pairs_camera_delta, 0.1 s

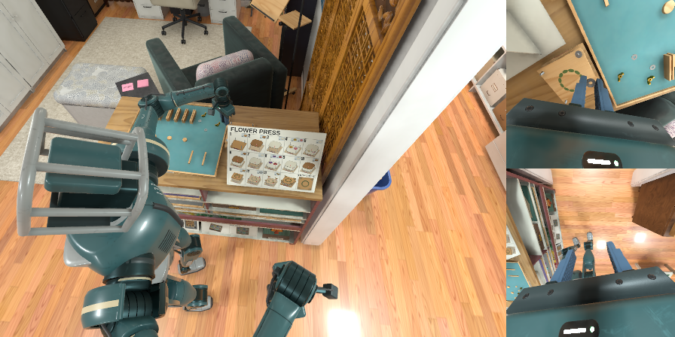R 76 317 639, -1 52 86, 15 85 -51, 58. L -138 -233 1239, -2 52 86, -69 -63 36, 16. Base. Camera 1952, 1 -52 -85

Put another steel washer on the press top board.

R: position x=-2 y=+0 z=-1 rotation rx=+0.0 ry=+0.1 rz=-0.1 | L: position x=-1 y=+0 z=-1 rotation rx=+0.0 ry=+0.3 rz=-0.2 grip=-6 | base forward=+5 left=+1 turn_left=-1.1
